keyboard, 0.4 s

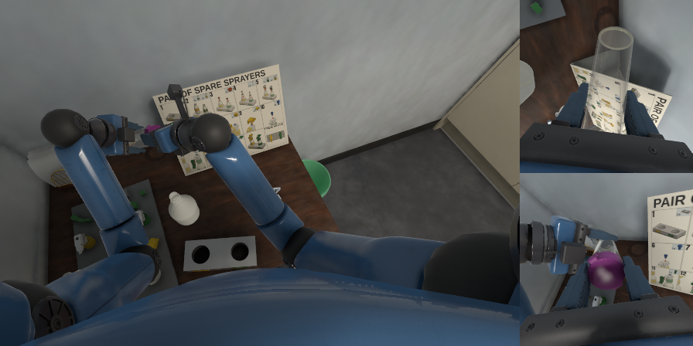R -256 502 377, -74 55 40, 62 32 72, 48. L -345 579 418, 15 85 50, -4 -50 87, 52. Base. Camera 830, 0 88 47, 100 0 0

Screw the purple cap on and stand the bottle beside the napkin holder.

R> a4 f2 w2 k3 q3 l3 x10 L> x10
